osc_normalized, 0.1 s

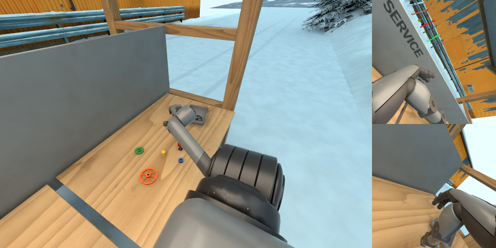R 447 -604 200, 25 -26 -93, 67 -65 36, 79, tips 16 -1 124, 28 94 125, 6 95 125, -13 40 67. L 533 320 628, 31 -95 10, -92 -27 30, 96, tips 17 13 122, 29 -106 123, 6 -107 125, -18 -107 121. Base. Head -62 41. Camera 90 -74 706, 36 -67 -65, -88 -47 0

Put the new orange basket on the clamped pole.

[0.005, 0.147, -0.022, 0.002, 0.008, 0.058, -0.63, 0.000, 0.000, 0.000, 0.000, 0.000, 0.000, 0.000, 0.000, 0.000, 0.000, 0.000, 0.000, 0.000, 0.000, 0.000, 0.000, 0.000, 0.000, -1.00, 0.000, 0.000, 0.000, 0.000, 0.000, 0.000, 0.000, 0.000, 0.000, 0.000, 0.000, 0.000, 0.000, 0.000, 0.000, 0.000, 0.000]
